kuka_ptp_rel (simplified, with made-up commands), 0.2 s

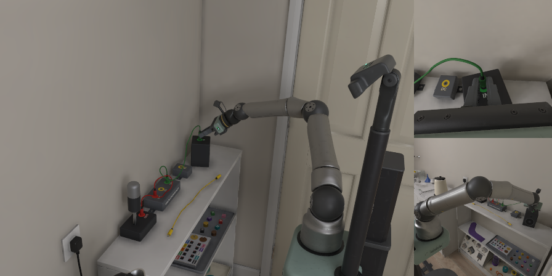R joints 77 56 56 78 -2 27 -57, 646 -417 150, 79 9 -61, 12 -99 1, 12. Torso joints 488. Camera 10 1392 1069, 29 -85 -44, -94 -34 3

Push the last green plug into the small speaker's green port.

PTP_REL {A1 0.08, A2 0.41, A3 -0.03, A4 0.22, A5 -0.08, A6 -0.41, A7 -0.31}
GRIP(0.4)
